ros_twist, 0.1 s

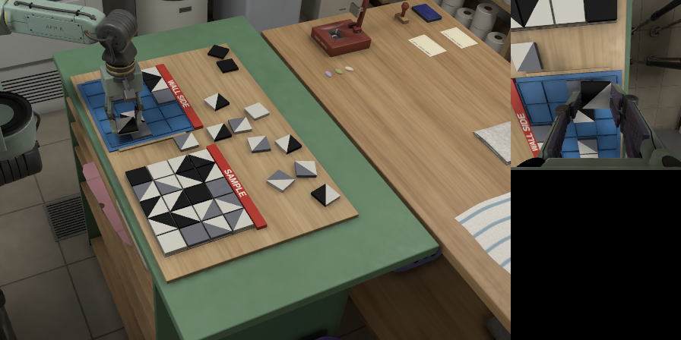R 507 132 72, 0 -1 -100, -100 8 0, 47. Base. Camera 192 -1008 1081, 37 61 -70, 89 -45 8

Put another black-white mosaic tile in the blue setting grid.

twist: {linear: {x: 0.053, y: 0.192, z: -0.005}, angular: {x: 0.00, y: 0.01, z: 0.16}}
gripper: {position: 0.042}
cmd_vel: {linear: {x: 0.000, y: 0.000}, angular: {z: 0.00}}
